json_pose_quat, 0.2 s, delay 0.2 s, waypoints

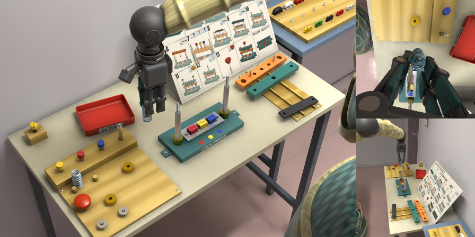R 706 -25 201, 1 0 -100, 97 -25 0, 23. Base. Camera -97 509 1117, 56 -43 -71, -61 -79 0
{"arm": {"position": [0.706, -0.025, 0.201], "rotation": [0.000, -0.790, -0.613, -0.004], "gripper": 0.023}, "base": [0.000, 0.000, 0.000]}

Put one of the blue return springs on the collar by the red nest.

{"arm": {"position": [0.691, -0.099, 0.235], "rotation": [-0.005, -0.790, -0.613, 0.001], "gripper": 0.020}, "base": [0.000, 0.000, -0.001]}
